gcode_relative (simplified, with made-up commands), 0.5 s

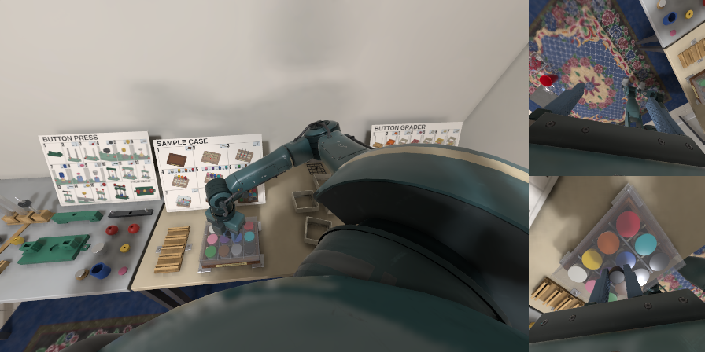R 381 -188 857, 0 0 -100, -94 -34 0, 25. L 372 338 1129, 0 0 -100, 0 -100 0, 110. Base. Head -45 43. Camera 87 -58 1404, 52 -52 -68, -71 -71 0

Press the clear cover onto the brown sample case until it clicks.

T1 G91 G1 X-0.4 Y0.3 Z-8.8 A0.0 B0.0 C0.0 S0.0
